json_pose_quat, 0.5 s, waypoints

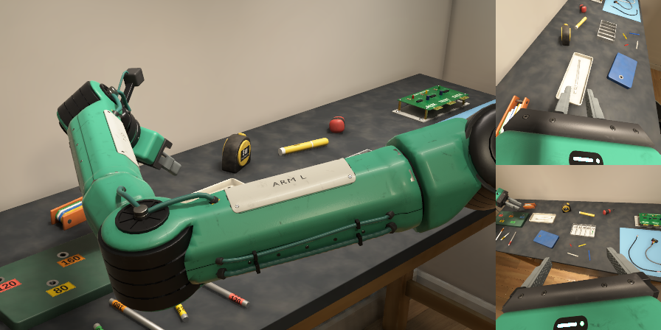R 522 -29 323, 45 61 -65, 82 -58 2, 110. L 506 606 133, 54 -53 -65, -71 -71 0, 29. Camera -741 662 698, 90 -14 -41, -14 -99 3
{"right": {"position": [0.522, -0.029, 0.323], "rotation": [0.182, -0.805, -0.421, -0.375], "gripper": 0.110}, "left": {"position": [0.506, 0.606, 0.133], "rotation": [0.159, 0.840, -0.348, 0.385], "gripper": 0.029}}

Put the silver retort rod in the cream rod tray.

{"left": {"position": [0.506, 0.609, 0.139], "rotation": [0.161, 0.839, -0.349, 0.385]}}
